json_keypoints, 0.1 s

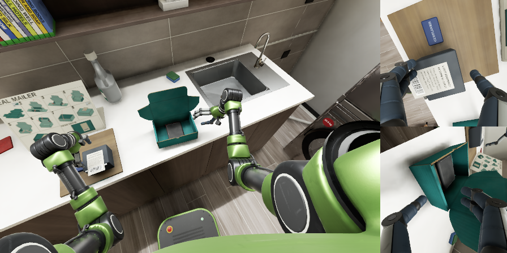R 595 -206 1013, 21 79 -57, 15 55 82, 66, tips 0 -42 146, 12 42 147, -12 41 147. L 536 390 1031, 4 12 -99, 97 -25 1, 104, tips 0 61 145, 12 -60 147, -12 -60 147. Base. Camera 102 -18 1742, 53 -14 -84, -26 -97 0
{"right": {"points": [569.4, -300.9, 1081.2, 588.1, -229.6, 977.2, 601.4, -182.1, 1047.9], "thumb": [0.0, -41.9, 145.6], "index": [11.5, 41.5, 146.6], "middle": [-11.5, 41.3, 146.5]}, "left": {"points": [531.1, 375.5, 1150.0, 595.7, 374.8, 1031.4, 475.4, 405.7, 1030.7], "thumb": [0.0, 61.3, 145.2], "index": [11.5, -60.0, 146.6], "middle": [-11.5, -60.1, 146.7]}, "base": [0.0, 0.0, 0.000]}

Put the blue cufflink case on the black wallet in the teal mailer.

{"right": {"points": [569.4, -300.8, 1081.3, 588.1, -229.5, 977.2, 601.4, -182.0, 1047.9], "thumb": [0.0, -42.5, 145.5], "index": [11.5, 41.8, 146.6], "middle": [-11.5, 40.6, 146.5]}, "left": {"points": [524.6, 431.6, 1130.9, 586.5, 448.2, 1011.9, 462.1, 448.5, 1012.3], "thumb": [0.0, 61.7, 145.2], "index": [11.5, -59.9, 146.6], "middle": [-11.5, -60.2, 146.7]}, "base": [0.1, 0.2, 0.000]}
